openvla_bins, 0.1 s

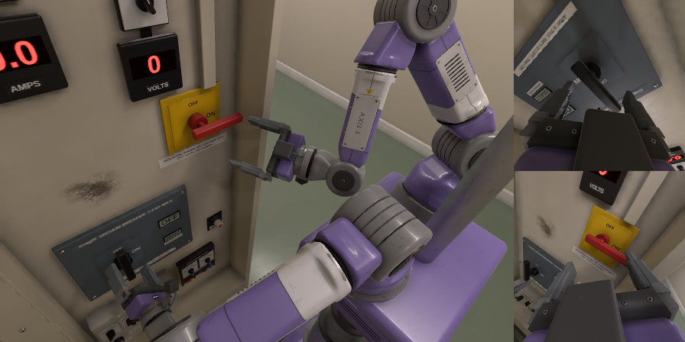R -25 -62 660, -90 -32 30, 37 -91 16, 94. L -319 251 756, -64 -57 51, -45 -27 -85, 94. Camera 1603, 8 -71 -70

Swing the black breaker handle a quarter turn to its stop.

128 128 128 128 128 128 255 124 124 132 119 120 136 255
